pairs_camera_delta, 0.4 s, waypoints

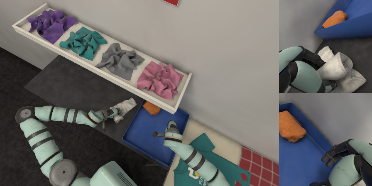R 159 205 847, -12 45 89, 46 -77 45, 43, tips 12 11 105, 17 67 105, 3 67 105. L -152 141 973, 7 30 95, -78 61 -14, 11, tips 13 -29 103, 17 -52 104, 4 -54 104. Base. Camera 1776, 12 -45 -89

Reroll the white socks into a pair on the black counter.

R: position x=+0 y=+0 z=+0 grip=+1 thumb thumb_x=+0 thumb_y=+0 thumb_z=+0 index index_x=+0 index_y=+0 index_z=+0 middle middle_x=+0 middle_y=-1 middle_z=+0 | L: position x=+3 y=-6 z=-9 rotation rx=-9.5 ry=-11.3 rz=+4.3 grip=-11 thumb thumb_x=+0 thumb_y=-3 thumb_z=-1 index index_x=+0 index_y=+2 index_z=-1 middle middle_x=+0 middle_y=+1 middle_z=+0 | base forward=+0 left=+0 turn_left=+0.0
